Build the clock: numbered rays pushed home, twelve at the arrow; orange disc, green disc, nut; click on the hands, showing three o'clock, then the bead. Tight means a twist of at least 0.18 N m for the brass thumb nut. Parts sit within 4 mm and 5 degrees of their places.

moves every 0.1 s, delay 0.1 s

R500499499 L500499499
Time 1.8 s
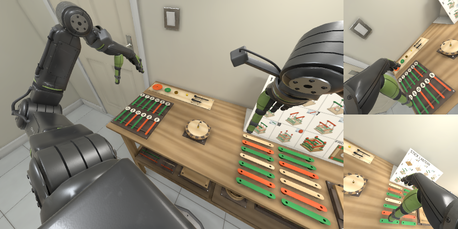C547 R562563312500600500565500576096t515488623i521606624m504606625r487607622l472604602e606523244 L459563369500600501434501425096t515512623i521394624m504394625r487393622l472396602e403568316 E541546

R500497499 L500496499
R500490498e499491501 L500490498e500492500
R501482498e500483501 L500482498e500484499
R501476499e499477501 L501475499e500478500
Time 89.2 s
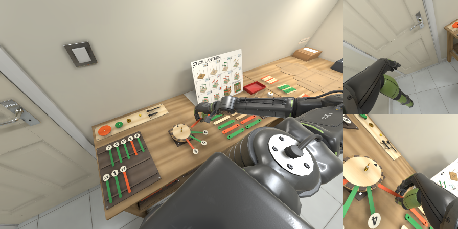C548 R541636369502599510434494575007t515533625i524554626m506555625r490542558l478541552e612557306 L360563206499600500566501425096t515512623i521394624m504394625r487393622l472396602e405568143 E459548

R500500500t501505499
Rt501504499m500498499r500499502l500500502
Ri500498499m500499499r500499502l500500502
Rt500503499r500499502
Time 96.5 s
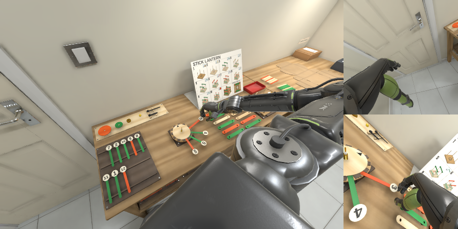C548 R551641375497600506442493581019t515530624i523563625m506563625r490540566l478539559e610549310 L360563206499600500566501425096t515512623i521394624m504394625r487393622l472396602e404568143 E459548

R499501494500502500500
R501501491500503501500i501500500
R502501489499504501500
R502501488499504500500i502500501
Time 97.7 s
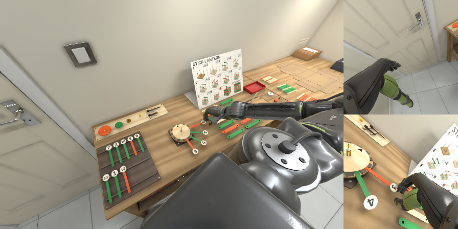C548 R554643369498600506453493588017t515530624i524561625m506563625r490540566l478539559e613554301 L360562206499600500566501425096t515512623i521394624m504394625r487393622l472396602e404568143 E459548

R487498494i501503501
R486498493i501504501
R486498494
R487498495
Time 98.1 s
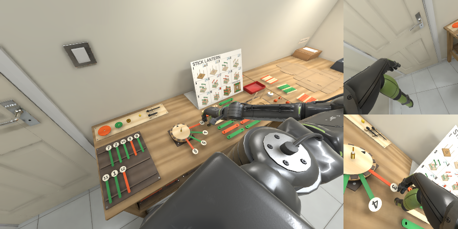C548 R551642368498600507453493588018t515530625i523563625m506563625r490540566l478539559e613555301 L360562206499600500566501425096t515512623i521394624m504394625r487393622l472396602e404568143 E459548

R489499495i502503501
hold
Ri502502501
R493498497
hold
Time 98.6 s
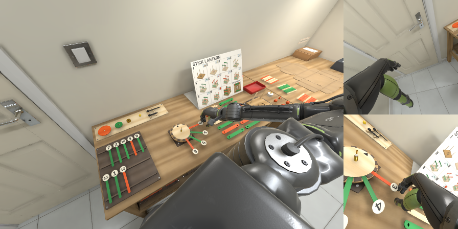C548 R550642367498600507453493588019t515530624i523564626m506563625r490540566l478539559e613556302 L360562206499600500566501425096t515512623i521394624m504394625r487393622l472396602e404568143 E459548

Ri502501500
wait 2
R496498498i503501500
R499498500
R501499501
R502499502
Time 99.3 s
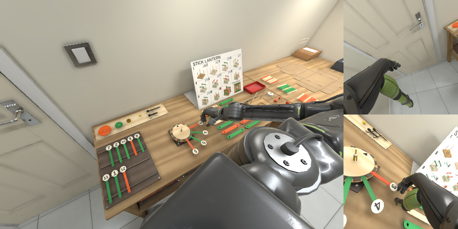C548 R551642368497600506452493588019t515530625i525564625m506563625r490540566l478539559e614555302 L360563206499600500566501425096t515512623i521394624m504394625r487393622l472396602e404568143 E459548

R501497501
R500493501i500500501
R500485501i500499500
R499477500i499499500e504491492
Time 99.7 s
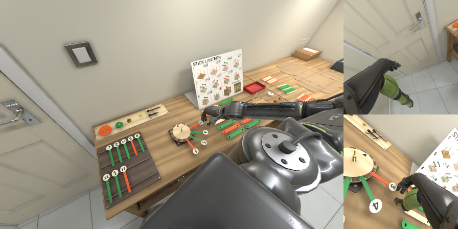C548 R552639368497600506452493587019t515530625i526564626m506563625r490540566l478539559e614552301 L360563206499600500566501425096t515512623i521394624m504394625r487393622l472396602e405568143 E459548

R494472498500498500500i498499499e503489492 Le500499500
R486471496500495499500e500489497
R472478491500489499500e497493506
R459488487499484500500
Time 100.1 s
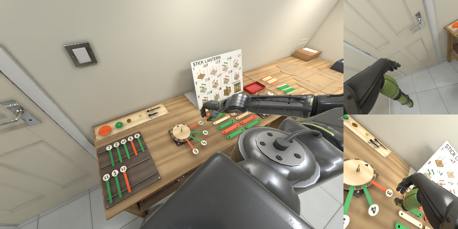C548 R545628366497600506444493583018t515530625i524563625m506563625r490540566l478539559e614548300 L360563206499600500566501425096t515512623i521394624m504394625r487393622l472396602e405568143 E459548

R448495483499480500500
R439498480499477499500
R436500478499476499500
R435500477499476500500
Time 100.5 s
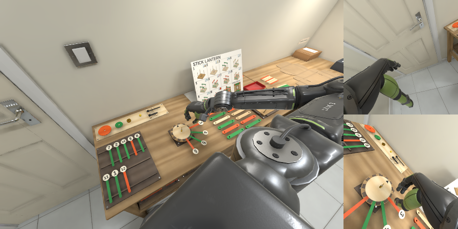C548 R520626356497600504420495560018t515530625i524563625m506563625r490540566l478539559e607550315 L360563206499600500566501425096t515512623i521394624m504394625r487393622l472396602e405568143 E459548

R435499477500476501500
R437499478500476500500
R437499479500476500500e453510543
R437500478499476501500e446507540
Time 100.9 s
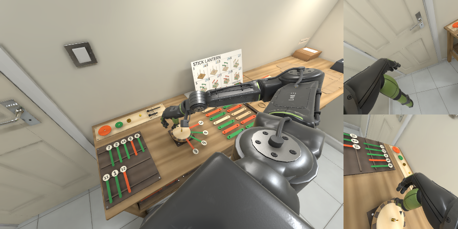C548 R488627344496600502403496522018t515530625i524563625m506563625r490540566l478539559e589555334 L360563206499600500566501425096t515512623i521394624m504394625r487393622l472396602e405568143 E459548

R436499478499475501500
R437500478500476501500
R436500478500476501500
R438502478500476501500
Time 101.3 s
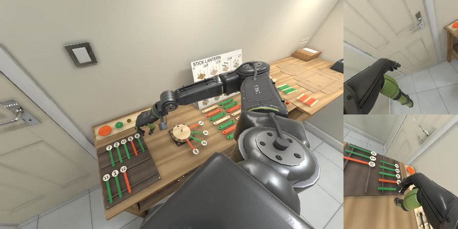C548 R464627335496600499401496490018t515530625i524563625m506563625r490540566l478539559e562557348 L360563206499600500566501425096t515512623i521394624m504394625r487393622l472396602e405568143 E459548

R440508479500477501500e432506511
R444516480500478502500
R455521484500482502500
R467523487500487501500
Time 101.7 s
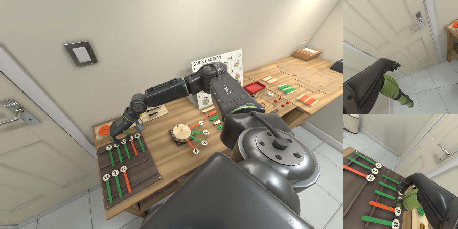C548 R439633326495600497409495458018t515530625i524563625m506563625r490540566l478539559e534563349 L360563206500600500566500425096t515512623i521394624m504394625r487393622l472396602e406567143 E459548

R483517493501493501500
R493509497501496501500
R499503499
R501500500500500501500
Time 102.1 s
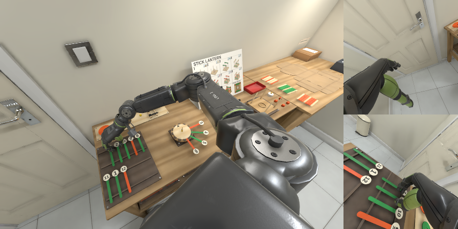C548 R434638324495600498413495451018t515530625i524563625m506563625r490540566l478539559e527568348 L361563206499600500566501425096t515512623i521394624m504394625r487393622l472396602e405567143 E459548

R501499500
hold
hold
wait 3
R503498500
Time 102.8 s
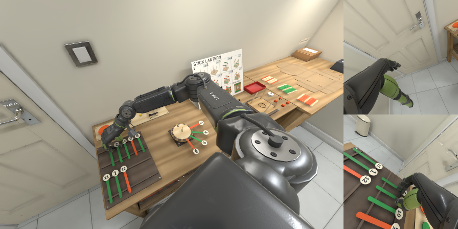C548 R434638324494600497413494452018t515530625i524563625m506563625r490540566l478539559e528568348 L361563206500600500566501425096t515512623i521394624m504394625r487393622l472396602e405567143 E459548

hold
R502499500
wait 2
R502500500
R502502500
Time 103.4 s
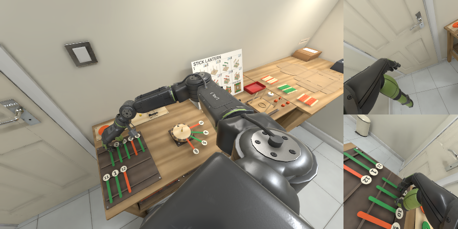C548 R434638324494600497413494452018t515530625i524563625m506563625r490540566l478539559e528568348 L361563206500600500566501425096t515512623i521394624m504394625r487393622l472396602e405567143 E459548

R502507500
R501512500
R501513499
R501512499
